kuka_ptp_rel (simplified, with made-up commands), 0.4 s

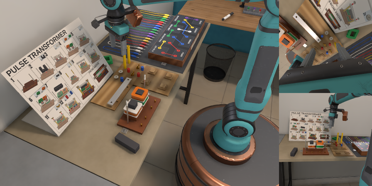R joints 20 -1 103 0 78 126, 605 -199 171, 0 1 -100, 55 -83 -1, 69. Camera 575 638 726, -5 -71 -70, -100 8 0

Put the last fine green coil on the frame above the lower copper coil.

PTP_REL {A1 5.76, A2 6.62, A3 -7.43, A4 -0.01, A5 0.59, A6 7.39}
